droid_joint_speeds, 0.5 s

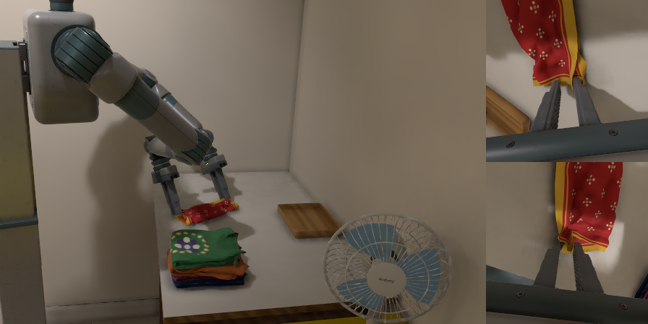R joints 49 -7 -103 82 42 -103 85, 419 75 805, 19 -39 -90, 17 -89 42, 22. L joints 62 34 -104 77 89 -27 -130, 642 127 806, 19 -49 -85, -16 84 -52, 22. Torso joints 889. Base. Camera -101 -1444 1539, 44 84 -32, 89 -44 5

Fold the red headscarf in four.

[0.06, 0.02, 0.04, 0.19, 0.07, -0.08, 0.09, 0.83, 0.14, 0.06, -0.07, 0.18, -0.20, -0.12, 0.29, 0.83, -0.002, 0.000, 0.000, 0.000]
